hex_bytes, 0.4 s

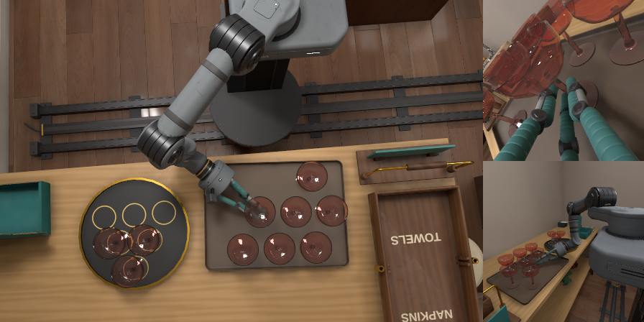R 60 1356 73, 76 33 -56, -60 0 -80, 16. Base. Camera 2253, 1 99 17, 100 -1 0

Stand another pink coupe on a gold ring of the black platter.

96483B5A979C7FB81CFFF800800800
